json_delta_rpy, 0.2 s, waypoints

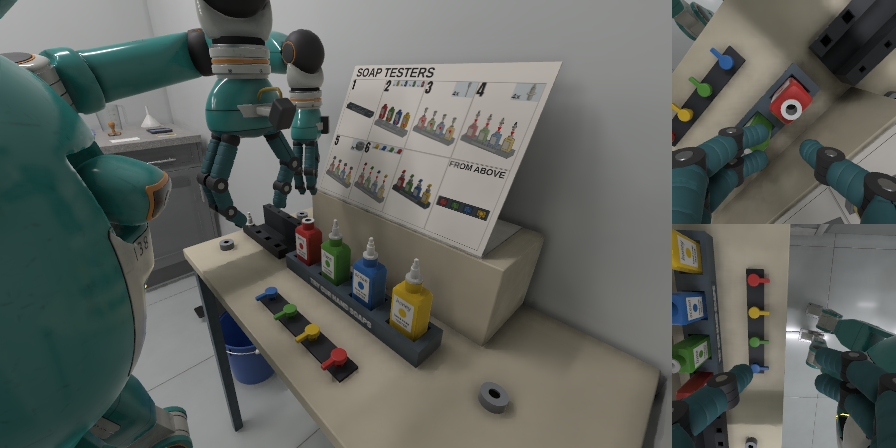R 295 -122 275, -1 0 -100, -96 -29 1, 49, tips 0 -33 145, 12 32 147, -12 32 146. L 452 66 221, 0 -1 -100, 62 79 0, 24, tips 0 21 145, 12 -20 147, -12 -20 147. Base. Camera 205 -490 427, 43 78 -44, 87 -48 0

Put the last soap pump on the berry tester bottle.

{"right": {"position": {"x": 0.1, "y": 0.2, "z": 0.3}, "rotation": {"roll": -0.1, "pitch": 0.0, "yaw": 0.0}, "thumb": {"thumb_x": 0.0, "thumb_y": 0.4, "thumb_z": 0.1}, "index": {"index_x": 0.0, "index_y": -0.4, "index_z": 0.0}, "middle": {"middle_x": 0.0, "middle_y": 0.3, "middle_z": 0.0}}, "left": {"position": {"x": -15.0, "y": 55.1, "z": -21.0}, "rotation": {"roll": 0.2, "pitch": 0.3, "yaw": 0.0}, "thumb": {"thumb_x": 0.0, "thumb_y": 0.1, "thumb_z": 0.0}, "index": {"index_x": 0.0, "index_y": 0.3, "index_z": -0.6}, "middle": {"middle_x": 0.0, "middle_y": -0.4, "middle_z": 0.1}}, "base": {"forward": 0.1, "left": -0.1, "turn_left": 0.0}}
